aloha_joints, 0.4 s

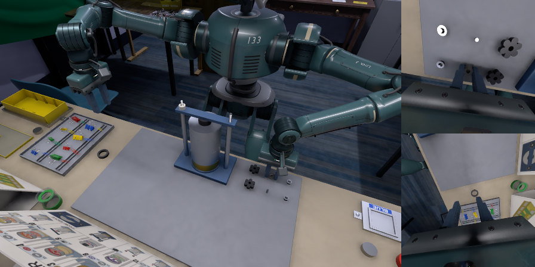R joints 123 55 -111 93 -71 94 -54, 473 -312 247, 1 1 -100, 100 0 1, 38. L joints 102 57 -123 125 -98 68 68, 352 234 23, 0 0 -100, 0 -100 0, 19. Torso joints 347. Base. Camera 859 208 672, -64 -30 -70, -41 91 -2
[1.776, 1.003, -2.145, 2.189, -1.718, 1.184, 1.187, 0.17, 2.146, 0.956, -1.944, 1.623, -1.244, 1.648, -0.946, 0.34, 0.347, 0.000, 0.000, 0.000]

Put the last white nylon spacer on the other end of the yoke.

[1.857, 1.004, -2.076, 2.217, -1.605, 1.274, 1.183, 0.00, 2.145, 0.956, -1.945, 1.623, -1.244, 1.647, -0.946, 0.34, 0.347, 0.000, 0.000, 0.000]
